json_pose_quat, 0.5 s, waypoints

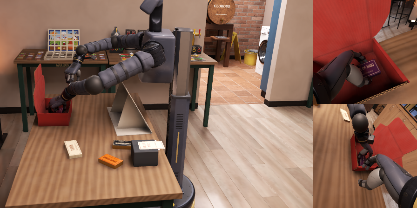R 520 -126 147, 0 0 -100, 46 89 0, 41, tips 15 19 124, 24 74 125, 6 75 125, -10 40 66, -21 39 60. L 605 -8 22, 4 -42 -91, -100 -8 0, 50, tips 15 -14 124, 24 -78 125, 6 -79 125, -10 -43 56, -22 -42 51. Base. Camera 198 1906 790, -9 -93 -35, -100 7 5
{"right": {"position": [0.520, -0.126, 0.147], "rotation": [0.002, -0.237, -0.971, -0.001], "gripper": 0.041, "thumb": [0.015, 0.019, 0.124], "index": [0.024, 0.074, 0.125], "middle": [0.006, 0.075, 0.125], "ring": [-0.010, 0.040, 0.066], "little": [-0.021, 0.039, 0.060]}, "left": {"position": [0.605, -0.008, 0.022], "rotation": [0.145, 0.718, -0.662, 0.160], "gripper": 0.050, "thumb": [0.015, -0.014, 0.124], "index": [0.024, -0.078, 0.125], "middle": [0.006, -0.079, 0.125], "ring": [-0.010, -0.043, 0.056], "little": [-0.022, -0.042, 0.051]}, "base": [0.000, 0.000, 0.000]}

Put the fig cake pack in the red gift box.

{"right": {"position": [0.521, -0.126, 0.147], "rotation": [0.003, -0.237, -0.971, -0.001], "index": [0.024, 0.075, 0.125]}, "left": {"position": [0.605, -0.008, 0.031], "rotation": [0.145, 0.718, -0.662, 0.158], "gripper": 0.055, "thumb": [0.015, -0.011, 0.124], "index": [0.024, -0.082, 0.125], "middle": [0.007, -0.082, 0.126], "little": [-0.021, -0.042, 0.051]}}
